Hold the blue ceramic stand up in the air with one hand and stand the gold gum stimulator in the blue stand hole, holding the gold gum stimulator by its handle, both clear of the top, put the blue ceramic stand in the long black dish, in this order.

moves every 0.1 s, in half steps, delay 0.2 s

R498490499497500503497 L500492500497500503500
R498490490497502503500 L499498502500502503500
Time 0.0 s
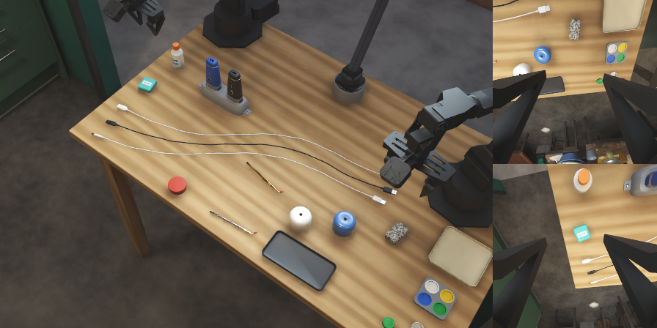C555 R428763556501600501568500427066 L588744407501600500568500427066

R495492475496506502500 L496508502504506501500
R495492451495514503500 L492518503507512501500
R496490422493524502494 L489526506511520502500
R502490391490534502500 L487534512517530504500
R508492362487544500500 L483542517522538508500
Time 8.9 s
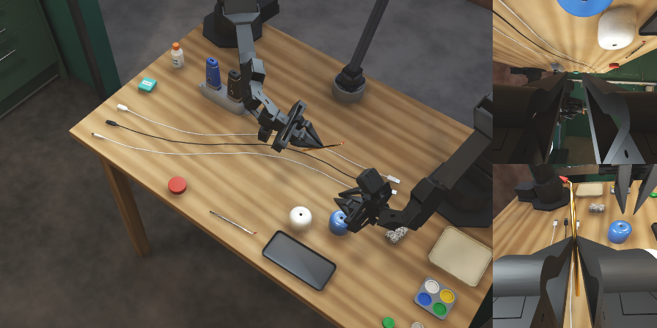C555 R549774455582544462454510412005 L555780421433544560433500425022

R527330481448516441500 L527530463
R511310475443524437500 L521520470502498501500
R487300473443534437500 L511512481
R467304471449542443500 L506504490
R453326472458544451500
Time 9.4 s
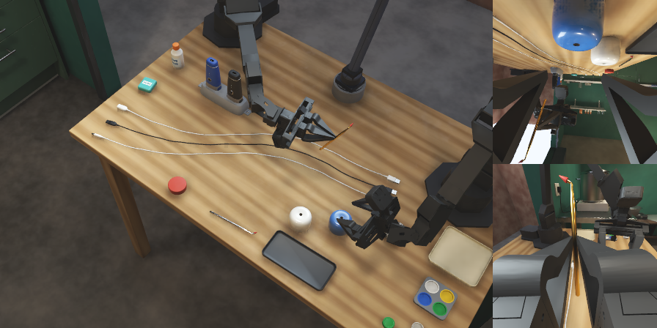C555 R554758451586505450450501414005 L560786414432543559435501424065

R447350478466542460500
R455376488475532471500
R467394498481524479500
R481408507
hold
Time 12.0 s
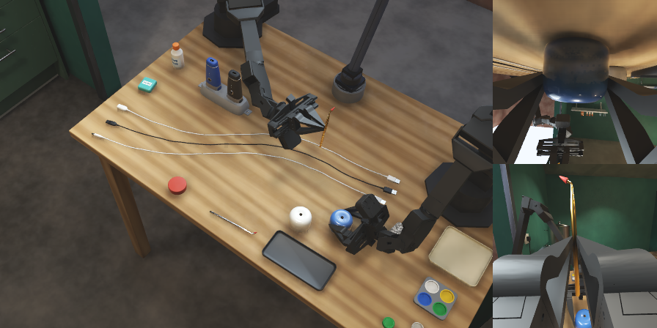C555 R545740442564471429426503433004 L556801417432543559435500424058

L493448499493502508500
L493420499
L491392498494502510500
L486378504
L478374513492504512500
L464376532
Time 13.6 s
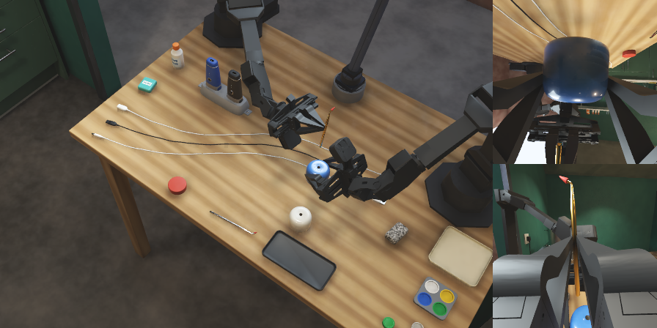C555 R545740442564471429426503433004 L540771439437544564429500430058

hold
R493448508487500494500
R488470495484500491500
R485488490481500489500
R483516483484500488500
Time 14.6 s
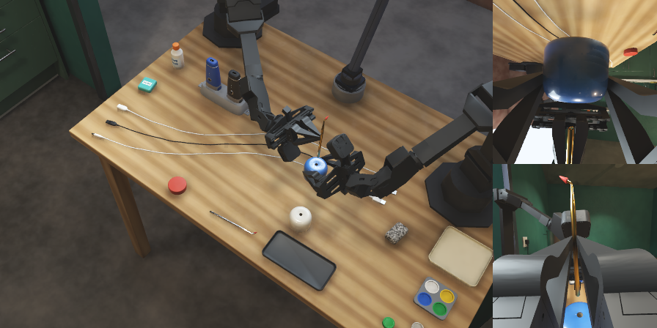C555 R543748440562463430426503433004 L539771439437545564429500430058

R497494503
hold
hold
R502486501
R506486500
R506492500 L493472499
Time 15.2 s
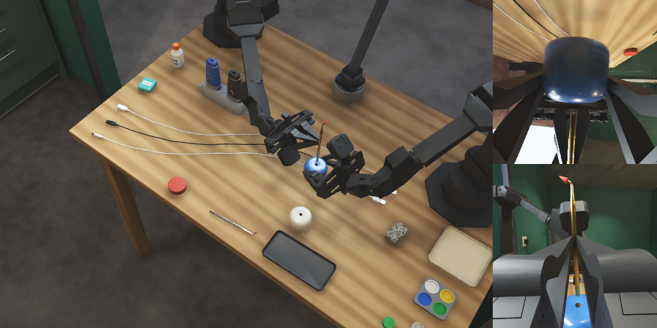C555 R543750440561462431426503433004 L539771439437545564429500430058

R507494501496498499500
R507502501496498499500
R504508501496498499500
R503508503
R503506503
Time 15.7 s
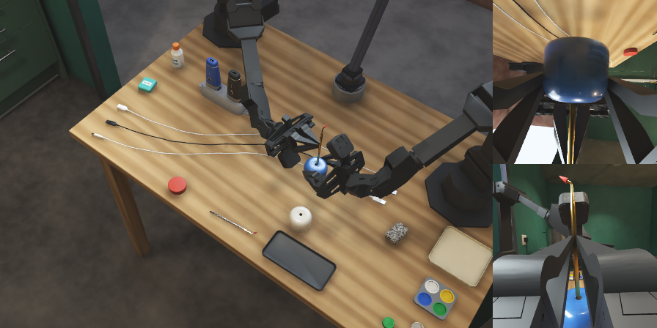C555 R543753439561463430426504433004 L539771439437545564429500430058

hold
R503486503497500497500
hold
hold
R502490504
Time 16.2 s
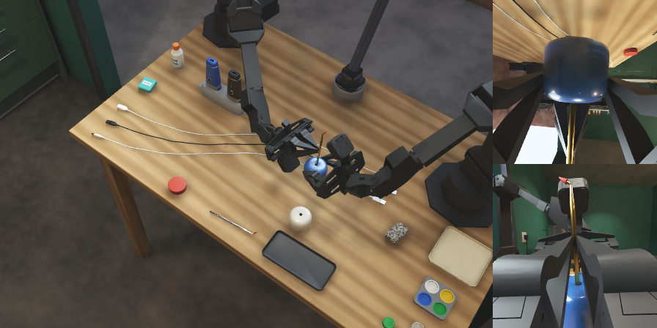C555 R543758439562463430426504433004 L539771439437545564429500430058

R500500503
R499512504496500499500
R497520503
R497516503494500498500
R499508502494500498500
R499498502
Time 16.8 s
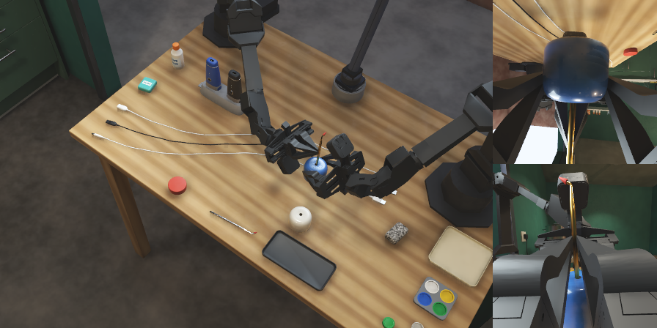C555 R543760439561463430426504433004 L539771439437545564429500430058

hold
hold
R502486501496500499528
hold
hold
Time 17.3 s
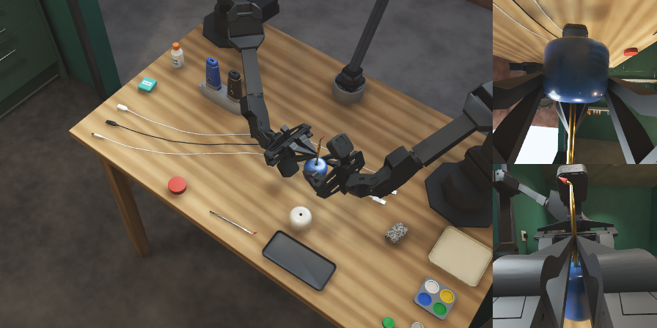C555 R543763439561462431426504433004 L539771440437545564429500430058

hold
hold
hold
R500476503
R492458512493500499500
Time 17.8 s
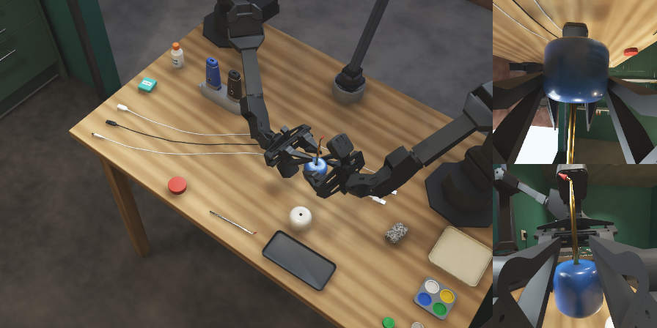C555 R543764439561462430426504433032 L539771440437545564429500430058

R485438524490500499500 L493472496
R471424543 L491478487
R456398560 L486482470500498506500
R445380579 L479488439502494504500
R439380592 L471496409502492504500
R439388601486498498500 L466500383502488504500
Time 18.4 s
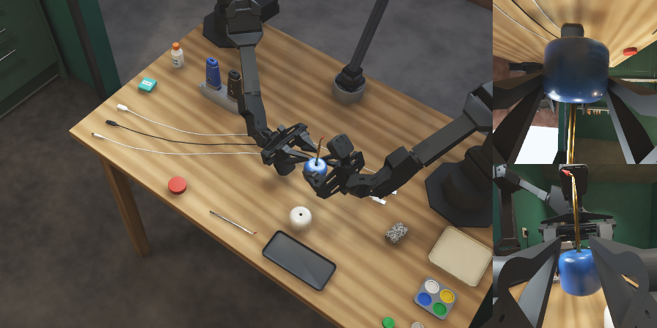C555 R539765444561464430426504433032 L539770438437545563429499430058

R444396602 L462504367502486504500
R454408587 L460506360502484504500
R468420568 L459510358502484504500
R479430545 L462514367500486506500
L467522379499488504500
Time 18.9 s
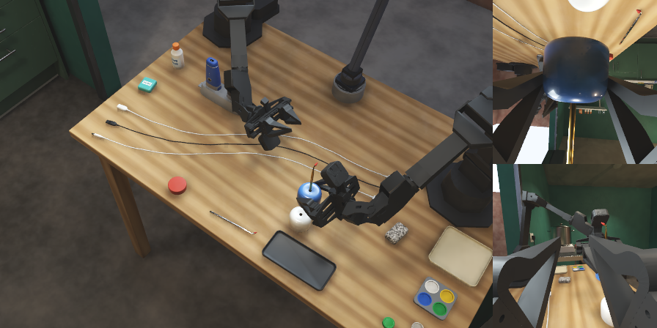C555 R530757459562463431426504432032 L534774419433544560434501425058

L474536398499490504500
L478548418498490506500
L484546439
L487534457498494506500
L488514471
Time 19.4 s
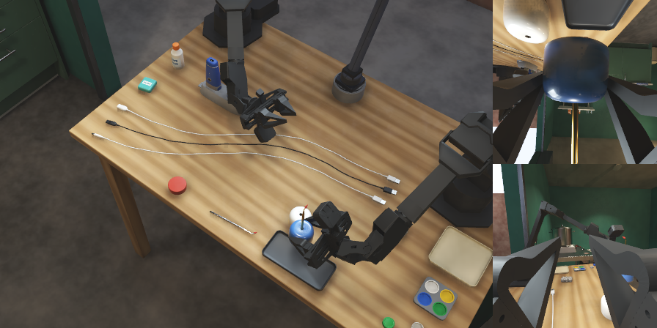C555 R528755463562463431427504432032 L528782398429544554440501420058

hold
hold
hold
L495492490500498506500
L501508493503498505500
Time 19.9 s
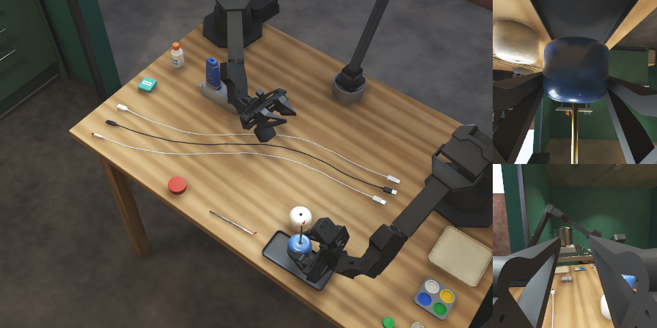C555 R528755463562463431427504432032 L528789394428544553441501419058

L502522491
L501530490
L501532493
L501530493
L500526494
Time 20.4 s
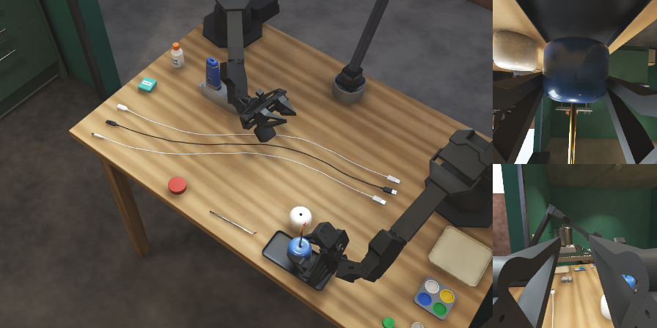C555 R528755463562463431427504432032 L528794393427543554441501419058

L497520495
L497512495
hold
hold
hold
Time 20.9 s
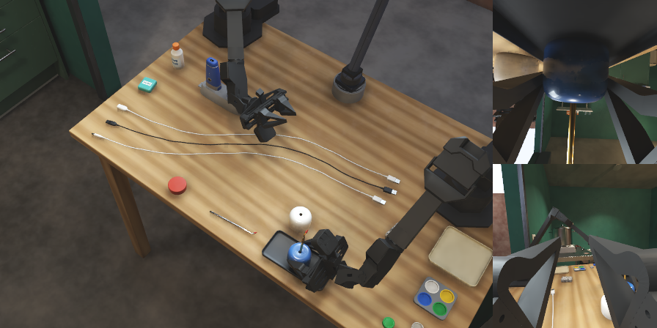C555 R528755463562463431427504432032 L528800393427542554441501419058

L500502497500498500510
hold
hold
hold
L500492497
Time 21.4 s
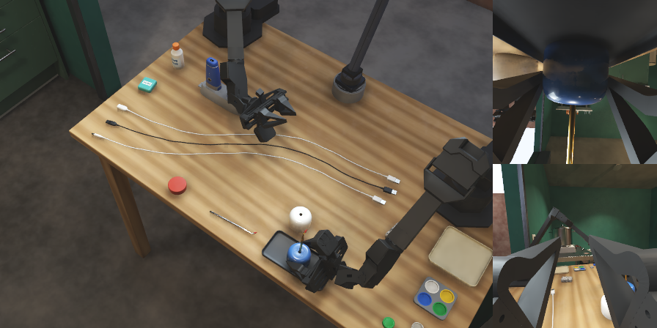C555 R528755463562463431427504432032 L528800392427542554441501419066

L505468494499500504500
L510442488496500507500
L518418479493500508500
L522394469491500511500
L527376463
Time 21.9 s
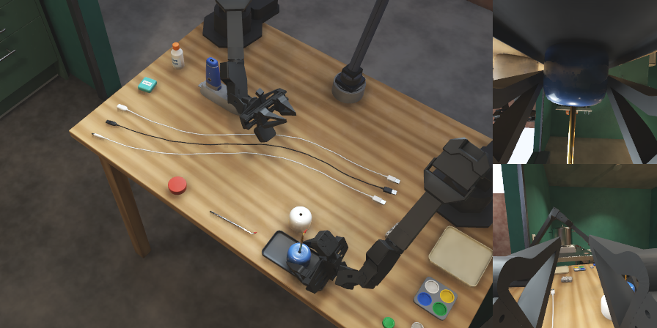C555 R528755463562463431427504432032 L529800392427542554441502419066

L533370462
L540358460
L542350460
L537360466
L528380474
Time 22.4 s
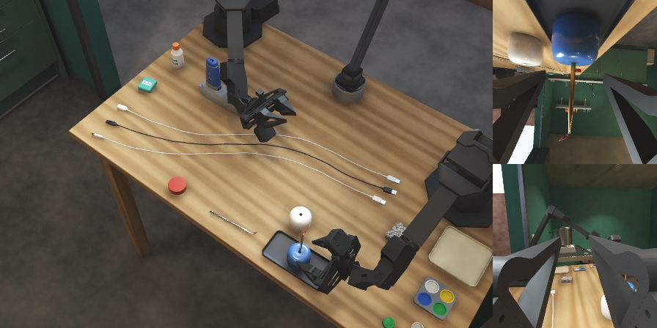C555 R528755463562463431427504432032 L535788387427542554441502419066

L517408483
hold
hold
hold
L498448496491500508500
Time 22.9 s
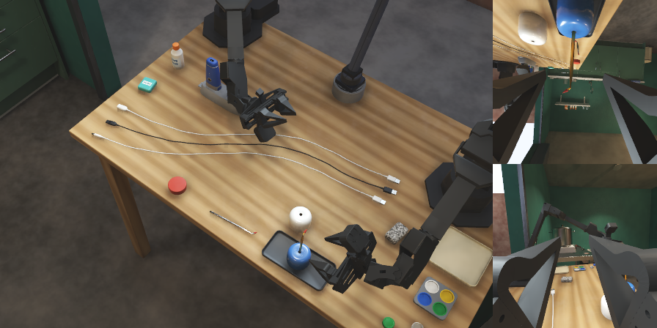C555 R528755463562463431427504432032 L540775383427541554441502419066

hold
hold
hold
L500450497
hold
hold
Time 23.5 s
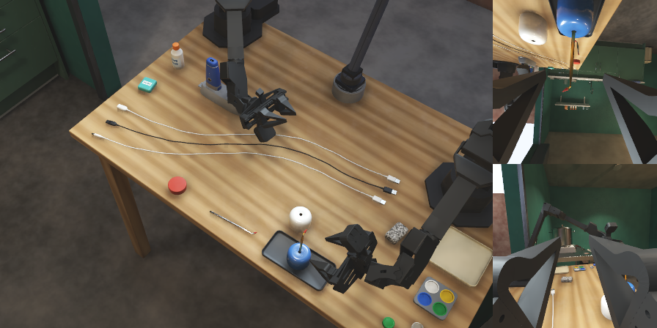C555 R528755463562463431427504432032 L540775383427542554441502419066

hold
hold
hold
hold
hold
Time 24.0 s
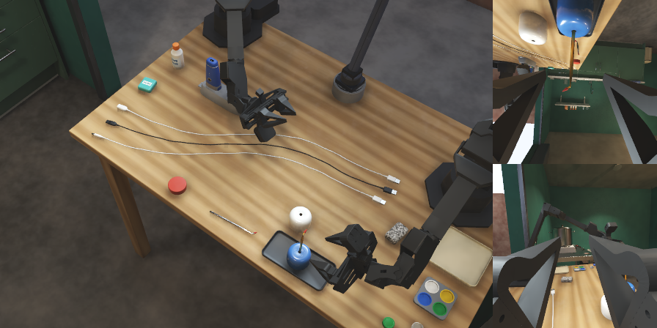C555 R528755463562463431427504432032 L540774383427542554441502419066

done
